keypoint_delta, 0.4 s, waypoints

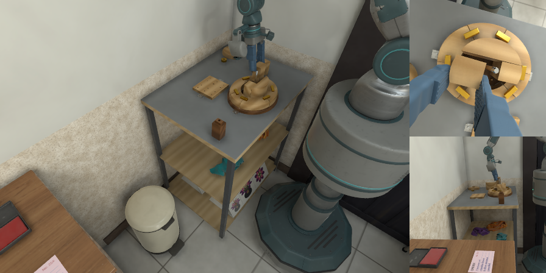R 203 575 901, 16 98 -15, -68 0 -73, 40. Base. Camera 705, 0 75 67, 100 0 0

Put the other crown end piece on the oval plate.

R500502497493500495510500507 B500500500
